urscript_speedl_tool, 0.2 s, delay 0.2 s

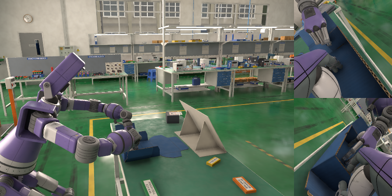R -88 657 1189, 22 96 18, -33 -10 94, 0, tips 20 37 105, 19 51 107, 7 45 63, -10 43 56. L -136 676 1340, 3 100 -2, -31 3 95, 96, tips 15 10 122, 21 -106 124, 4 -105 125, -12 -107 121. Base. Camera 691, 0 24 97, 100 2 0

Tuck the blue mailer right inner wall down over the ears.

speedl(in_tool([0.000, 0.000, 0.000, 0.00, 0.00, 0.00]), a=5) # right
rq_move(245) # right
set_thumb([-0.002, -0.020, 0.008]) # right
set_index([-0.003, 0.030, 0.000]) # right
set_middle([0.000, -0.002, 0.006]) # right
set_ring([0.000, -0.003, 0.005]) # right
speedl(in_tool([0.000, 0.000, 0.000, 0.00, 0.00, 0.00]), a=5) # left
rq_move(0) # left
set_thumb([0.000, 0.000, 0.000]) # left
set_index([0.000, 0.000, 0.000]) # left
set_middle([0.000, 0.000, 0.000]) # left
set_ring([0.000, 0.000, 0.000]) # left
set_base([0.000, 0.000, 0.00])
